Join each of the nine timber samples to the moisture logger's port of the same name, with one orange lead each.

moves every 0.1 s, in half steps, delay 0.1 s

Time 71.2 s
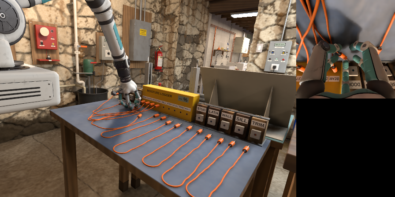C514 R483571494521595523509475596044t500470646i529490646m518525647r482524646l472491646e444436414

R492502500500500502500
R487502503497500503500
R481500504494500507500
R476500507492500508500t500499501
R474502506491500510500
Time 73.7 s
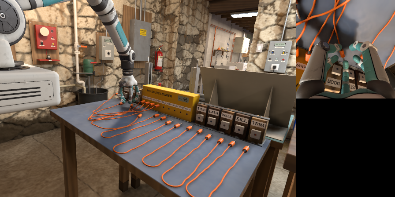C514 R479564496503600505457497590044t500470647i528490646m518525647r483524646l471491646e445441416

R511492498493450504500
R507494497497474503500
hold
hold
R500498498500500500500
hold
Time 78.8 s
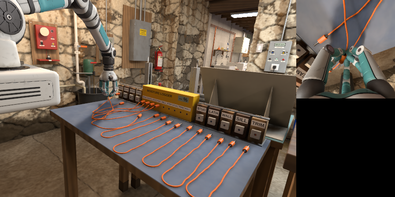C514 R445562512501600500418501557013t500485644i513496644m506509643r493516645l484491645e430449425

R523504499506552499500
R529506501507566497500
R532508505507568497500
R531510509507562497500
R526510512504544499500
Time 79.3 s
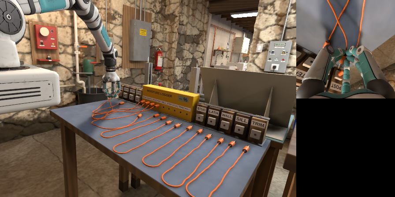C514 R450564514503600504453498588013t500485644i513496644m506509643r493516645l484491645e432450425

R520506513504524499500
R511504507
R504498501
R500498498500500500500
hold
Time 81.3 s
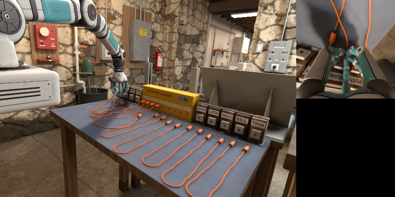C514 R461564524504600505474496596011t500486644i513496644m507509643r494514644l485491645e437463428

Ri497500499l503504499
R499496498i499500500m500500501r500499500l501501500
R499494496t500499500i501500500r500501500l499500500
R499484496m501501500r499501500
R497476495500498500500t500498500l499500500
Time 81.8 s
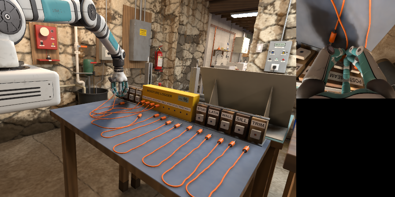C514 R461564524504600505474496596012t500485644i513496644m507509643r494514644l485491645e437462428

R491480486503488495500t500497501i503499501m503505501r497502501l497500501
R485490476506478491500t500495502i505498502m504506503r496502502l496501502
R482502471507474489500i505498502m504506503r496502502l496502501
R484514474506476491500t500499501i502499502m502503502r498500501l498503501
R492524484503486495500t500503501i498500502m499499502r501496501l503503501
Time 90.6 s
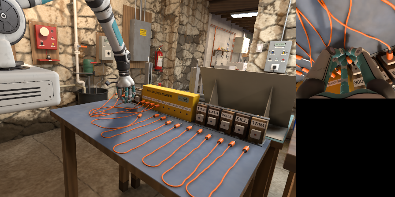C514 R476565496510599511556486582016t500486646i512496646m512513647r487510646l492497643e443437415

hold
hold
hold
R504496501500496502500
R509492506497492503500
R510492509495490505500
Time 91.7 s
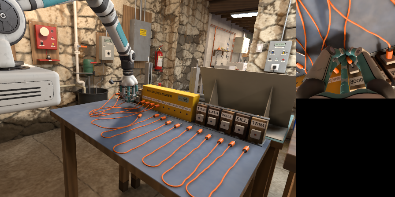C514 R479565499506600507550491586016t500486646i512496646m512513647r487510646l492497643e445442417

R510496509
R510496509
R510496509
R510496509
Rt500506497
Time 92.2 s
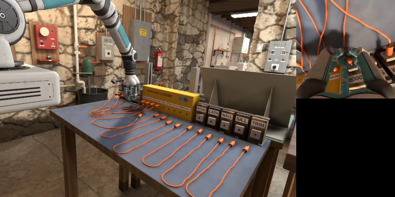C514 R481565501506600506550491586016t500485646i512496646m512512647r487509646l493496643e447445418

hold
R502496500
hold
Rr508495496
R501496496t500503498i497501497m493496496r506498497l499501500
R499494496t500497500i504499500m498502499r501504500l492499502
R499486496t500493501i509497501m501506500r499507501l487497503
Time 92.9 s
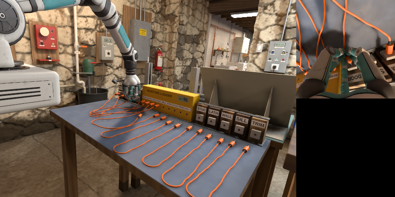C514 R482564502506600507550491586016t500485646i512496646m512512647r487509646l492496644e447446419

R497476495502502500500t500493501i509497502r499508501
R492476490504510499500t500494500m500505499r500508501
R487486485507518497500t500498500m500502500r501504501
R483500484509522496500m500501500r501502500
R485512484507520496500t500502500i498500500m499499500r502498500l502501500
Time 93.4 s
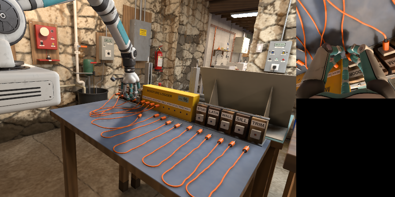C514 R481561501508599509556488582029t500477647i521494647m513518646r487518647l480493647e445441416

R492522490505512497500t500506500i494502500m497496500r503495500l505502500
R497528495m497496500r503495500
R500518498t500505500i494502500m497496500r503495500l505501500
R500504498t500505500i494502500m497495500r504495500l505501500
R500496498t500505500m497495500
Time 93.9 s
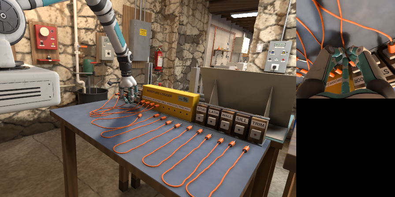C514 R479566499511599512563484576018t500483647i516495647m510515647r489513647l484495647e444440417

R502496499t500504498i495502497m497496498r504496497l504502498
R505494503t500508496i490503494m493492494r508491494l509503495
R507494506t500509495i488504493m492491493r509490493l511504494
R510494509t500510495i488504494m492491494r510490493l510504494
R514494511t500511495i488505493m491491493r510490492l510504494
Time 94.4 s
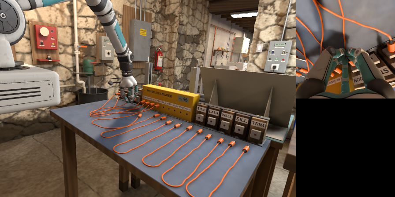C514 R479566500511599512563484576009t500486647i510496646m508509646r491508646l491496645e444441417

R515494514t500512493i487505491m490491492r511490491l511505493
R516492518t500512493m490492493r511492492
R518492521t500511494i489506493m492494495r510494494l509507495
R521492523t500510495i490507494m492496496r509496495l507507496
R522492522
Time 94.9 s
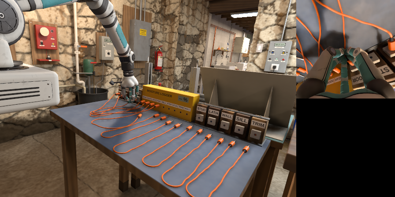C514 R481566502510599511563485576007t500486647i509493646m508505644r491504645l493493645e446444418

R518492519t500510495i491506494m493497496r508496496l506507496
Rt500509495i492506495m494499497r507499497l504507497
Rt500508496i494506496m495501499r506501499l503507498
Rt500508496i495506497m496502500r506503500l501507499
R513490513t500508496i496506497m496503501r505504500l501507499
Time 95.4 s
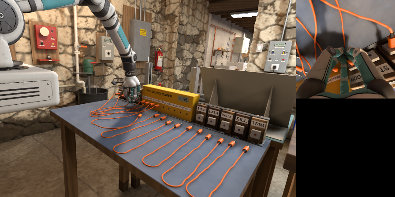C514 R483566504510599511563485576008t500483649i510492647m509503644r490502644l492491646e446446419

R512492511t500508496i496505497m498503501r505504500l501507499
R505496503t500503497i501503498m501506501r502508501l496505499
R497498495t500494497i511500499m506514502r496515502l488499500
R494500490t500489498i517498500m509518503r492520503l482498501
R494496490t500488499i516498501m508517503r491519503l483498502
R492490490m506515502r493517502l489500501
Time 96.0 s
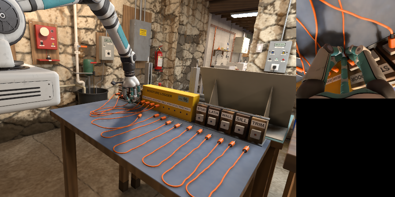C514 R483566503511599512563484576024t500477647i518492646m514512645r487511645l483491646e446444418

R490482489t500497500i505500500m501507500r498508500
R489474485m499502500r499504500
R488466481r501500500l499500500
R496460466498496501500r501498500
R509456453498490501500
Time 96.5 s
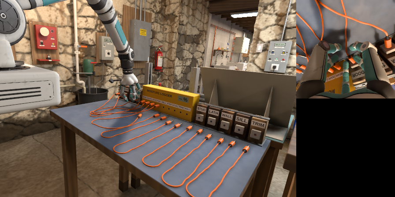C514 R480562500511599512563484576046t500469647i528491647m518525647r482526647l472491647e444438416

R537466439496476501500
R561482432492462500500
R577494428489450502500
R581496427487444501500
R581496427489440502500
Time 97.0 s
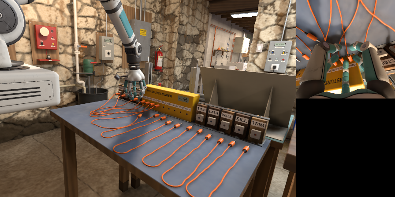C514 R491555485507599509540489591045t500469647i528491647m518524647r482525647l472491647e450430407

R581498427489438504500
R580498428489440504500
R573498435491446504500
R555498451495458503500
R534498467498472501500
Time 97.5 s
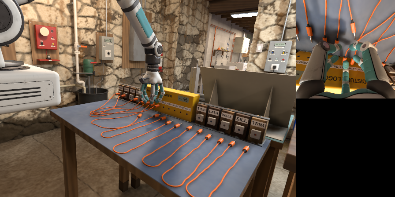C514 R512555466501600502488498599045t500469647i528491647m517524647r482525647l472491647e461431400

R517498481498486500500
hold
hold
R498498500500500500500
R499500498
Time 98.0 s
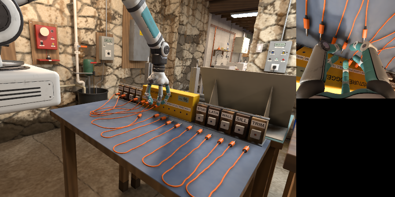C514 R517555461500600501475499597045t500469647i528491647m517524647r482525647l472491647e464431399

R495514495
R492530492
R486548489500498500500
R483560486
R485554486500498500500
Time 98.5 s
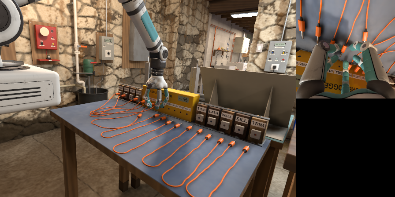C514 R515561460500600500475500597045t500469647i528491647m517524647r482525647l472491647e464433400

R490542489500498500500
R497528495
R499520496
R500512498
R500508498t500502500i498501500m499498500r501498500l502500500
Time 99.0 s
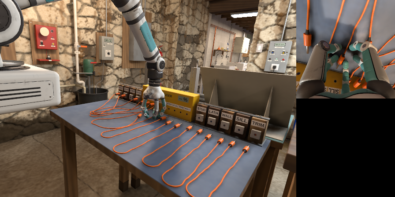C514 R513572459500600500473500596045t500469647i528491647m517524647r482525647l472491647e466438402

Rt500506500i495502500m497495500r503495500l505501500
R499504498t500509500i492503500m495493500r505493500l508503500
Rt500511500i490503500m493491500r506491500l510504500
Rt500511500i489503500m493490500r507491500l511504500
Ri493502499m496495499r504494499l502501499
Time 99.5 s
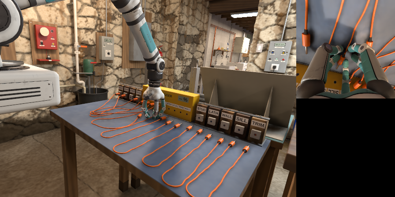C514 R513573459500600501473500596030t500478647i522493647m514518647r486519647l478492647e466439403

Rt500505498i493502497m496494497r505492496l508504496
Rt500507496i489503494m494491494r507487493l514506493
Ri490503495
Rm496495497
Rl511506495
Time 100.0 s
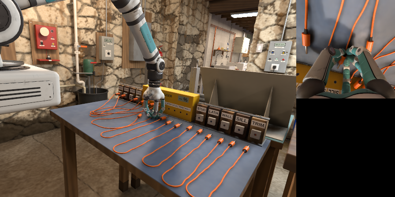C514 R513573459501600501473499596010t500487645i514496646m505507643r494516646l483492646e466439403

hold
hold
R496486493
R489468493500498502500
R476448505500494500500
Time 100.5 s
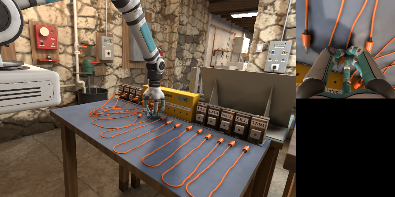C514 R513572459500600500473500596009t500488645i515496646m505506642r494516646l483492647e466438402

R456444521500488500500
R432460544500476500500
R416480560500468502500
R405494572500464502500
R404496576500462500500
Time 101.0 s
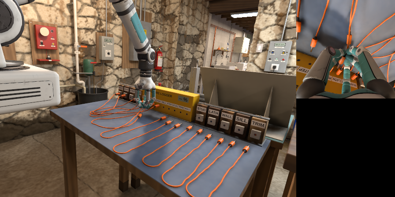C514 R499562467500600500458500591009t500488645i515496646m505506642r494516646l483492647e457431404

R402498576500460500500
R403498574502460500500
R402496576502460500500
R405496574500462500500
R407498573500468500500
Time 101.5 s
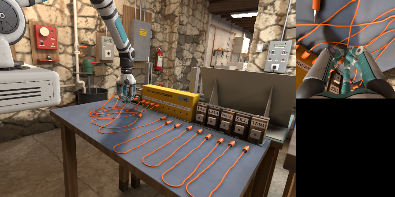C514 R473562488500600500428500570009t500488645i515496646m505506642r494516646l483492647e444435413

R415498566501476502500
R435496550501486502500
R460496532502496500500
R489500512502514499500
R510502500504532499500
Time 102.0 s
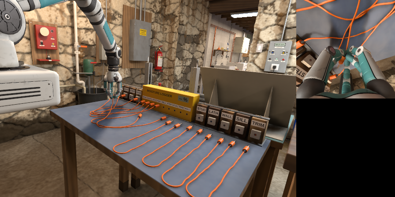C514 R453562504500600500417500555009t500488645i515496646m505506642r494516646l483492647e435442421

R528502494506552499500
R536504494507566497500
R539508499507570497500
R536510504507562497500
R531510509505542497500
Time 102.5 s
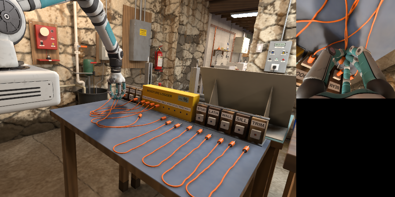C514 R460564504503600504451498587009t500488645i515496646m505506642r494516646l483492647e437443420

R520510511502524499500
R510504509
hold
hold
R499498496
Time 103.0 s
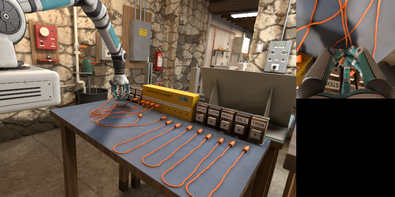C514 R465566507505600505471497596009t500488645i515496646m505506642r494516646l484492647e439446422

R500498498
R509494506495498505500
R517490514489496510500
R517494514
R512498509
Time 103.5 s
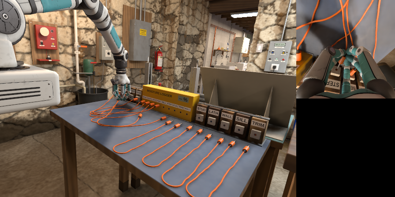C514 R467565508501600501470499595009t500488645i515496646m505506642r494516646l484492647e441450423

R511496507
R510492509
R510494509
R510496509
R510496509502500500500
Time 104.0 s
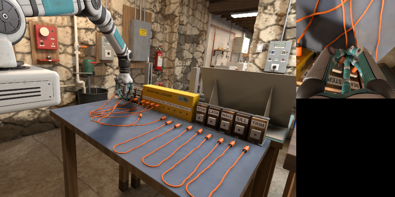C514 R470564511500600500469500595009t500488645i515496646m505506642r494516646l483492647e442455424

R508494508502500499500
hold
hold
R502496500
hold
Rr502491496
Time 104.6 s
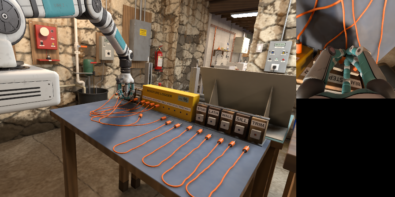C514 R471564513501600501470500595008t500488645i515496646m505506642r495515646l484492647e443457425

R499496498t500500499i495501497m501503501r500494497l506505496
R497494495t500494501i501499499m505508503r496499499l500503498
R497484495t500491502i505498500m507511504r494503500l496501499
R497476495502498499500t500491502i506497501m506510504r493503501l496502500
R494476488508490494500t500495501m504506502r493502501l496501500
R488488481511484488500r497501501
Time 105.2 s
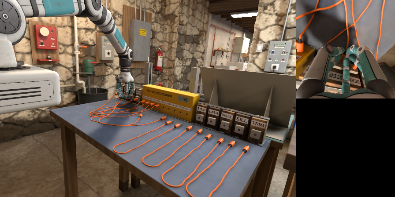C514 R471562513501600502469499595023t500480646i519494646m511515646r490517646l481493646e442454424

R485500478511480486500i501500500l499500500
R486514480511482488500t500502500i498501500m499498500r501499500l501500500
R495524486508490492500t500505500i495502500m497496500r503496500l505501500
R499526494503496497500t500506500i495502500m497496500r505493500l508502500
R499518498t500505500i495502500m497496500r503496500l504501500
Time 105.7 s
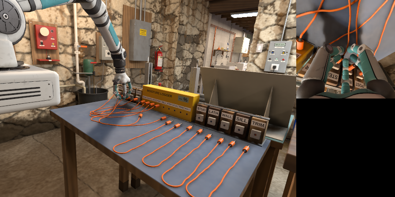C514 R468564509510599512456494589025t500480647i519494647m512516647r488517647l480494646e439444420

Rt500505500i494502500m496495500r503495500l505502500
R500496498t500501500i498501499m499498499r501498499l502501499
R502494499t500504498i493502496m496495496r504493496l507503497
R505492503t500508496i488504493m493491493r508488493l513505493
R507492506t500511495i485505491m491488492r510485491l516506491
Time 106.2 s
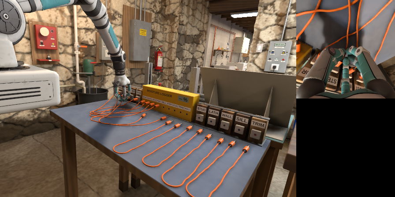C514 R468566509510599512455494589012t500486646i514495646m508510646r492513647l486495647e439445421

R510494509t500509495r508486491
R514494511m494494495
R515494514t500508495
R517494516
R518492519i486506492m494495496
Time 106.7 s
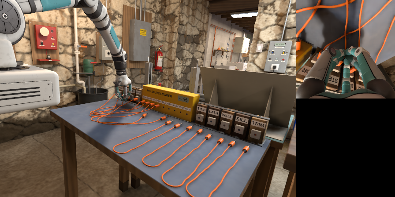C514 R470566511510599511455495589003t500489645i512495646m505504642r497511645l491495645e440448422

R520492519
R520492519
R520490519i486506491
R518490519
hold
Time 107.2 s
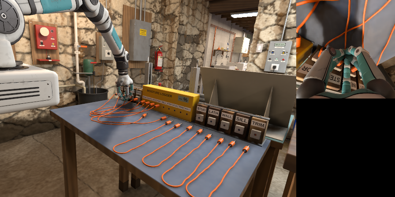C514 R472566513510599510455495589003t500488646i512494647m506502642r499510644l492494644e441451423

hold
R505494505t500507496i488506492m495498497r502491495l507506495
R497498495t500497498i499503496m502508501r495501499l496502499
R494498492t500486501i511499500m509518504r488511502l484498502
R494496492t500483501i515497500m511521504r486514502l481496502
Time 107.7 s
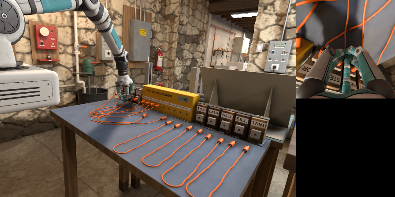C514 R472566512510599511455495589005t500487645i513494646m507503642r498511644l491495644e441450423

R494488490t500485502i516496501m510518504r487512502l481496502
R493480488t500493501i510497501m505509502r489509502l485497502
R489472485i504499501r495503501l494499501
R490466481r499500500l500500501
R498460465i499500500l502501500
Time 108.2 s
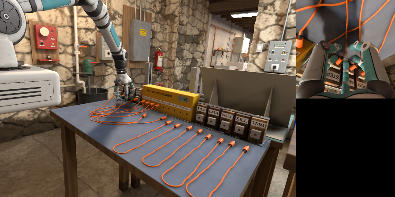C514 R470563511510599512455494589045t500469647i529491646m517524647r482526647l469490647e439445421

R512458449500502500500t500501500
R540468435500510502500
R564484427499518504500l501500500
R579496424500530508500
R585498425500542510500
